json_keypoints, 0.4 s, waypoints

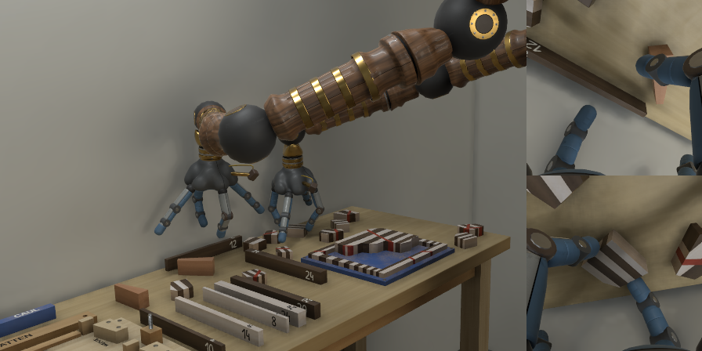R 787 82 32, 5 -8 -100, 83 56 0, 52, tips 0 -35 179, 146 0 158, 0 36 180, -146 0 157. L 735 406 107, 9 -1 -100, -99 9 -9, 70, tips 0 45 179, 146 0 158, 0 -45 179, -146 0 158. Base. Camera -682 1307 590, 78 -59 -21, -61 -79 -4
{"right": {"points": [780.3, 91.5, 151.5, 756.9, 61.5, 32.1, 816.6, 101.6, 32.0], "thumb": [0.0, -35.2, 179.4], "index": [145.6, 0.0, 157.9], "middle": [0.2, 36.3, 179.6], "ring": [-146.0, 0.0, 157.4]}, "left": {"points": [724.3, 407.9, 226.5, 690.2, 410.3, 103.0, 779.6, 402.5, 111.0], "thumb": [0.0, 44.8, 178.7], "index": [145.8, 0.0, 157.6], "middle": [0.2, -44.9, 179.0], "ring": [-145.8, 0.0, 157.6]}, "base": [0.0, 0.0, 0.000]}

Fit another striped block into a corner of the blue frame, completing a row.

{"right": {"points": [780.1, 91.7, 168.8, 763.8, 66.4, 49.5, 809.2, 97.0, 49.3], "thumb": [0.0, -21.0, 172.1], "index": [136.3, 0.0, 165.2], "middle": [0.2, 14.3, 169.0], "ring": [-136.7, 0.0, 164.6]}, "left": {"points": [724.7, 408.2, 226.2, 690.3, 410.5, 102.7, 780.1, 402.7, 110.7], "thumb": [0.0, 44.9, 178.7], "index": [145.1, 0.0, 157.8], "middle": [0.2, -45.4, 178.7], "ring": [-145.4, 0.0, 157.8]}, "base": [0.0, 0.1, 0.000]}
